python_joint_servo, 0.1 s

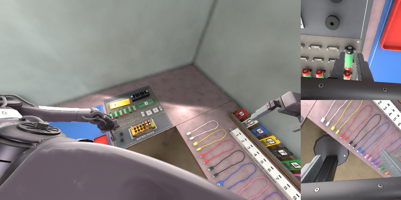R joints -19 129 25 116 -73 33 137, 418 -324 1256, 0 0 -100, 0 -100 0, 110. L joints 22 75 -76 108 -31 -41 -34, 303 376 854, 18 18 -97, -70 72 0, 21. Torso joints 908. Base. Head 20 54. Camera 123 25 1609, 54 20 -81, 34 -94 0
right.servo_j([-0.333, 2.260, 0.440, 2.026, -1.265, 0.578, 2.388])
right.gripper.move(0.110)
left.servo_j([0.383, 1.315, -1.333, 1.888, -0.544, -0.715, -0.587])
left.gripper.move(0.021)
torso.move(0.908)
base.move(0.000, 0.000, 0.000)
head.move(0.351, 0.950)

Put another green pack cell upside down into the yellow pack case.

left.servo_j([0.380, 1.306, -1.335, 1.877, -0.538, -0.714, -0.593])
left.gripper.move(0.028)
